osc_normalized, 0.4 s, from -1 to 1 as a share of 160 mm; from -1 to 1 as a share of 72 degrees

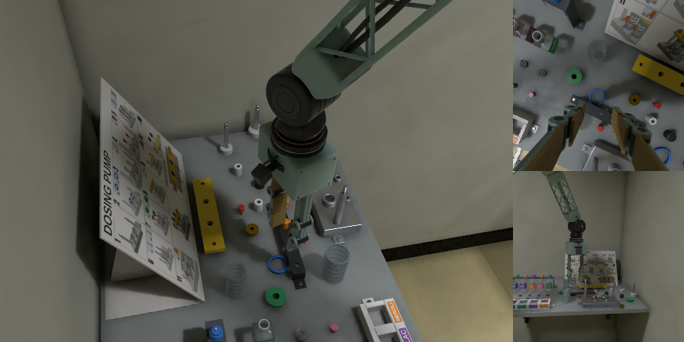R 448 -579 117, 0 0 -100, 30 -96 0, 53. Base. Camera 658 -42 885, -18 -66 -73, -98 22 4

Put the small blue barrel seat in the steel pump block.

[0.092, 0.049, -0.374, 0.000, 0.003, -0.217, 0.40, 0.000, 0.000, 0.000]
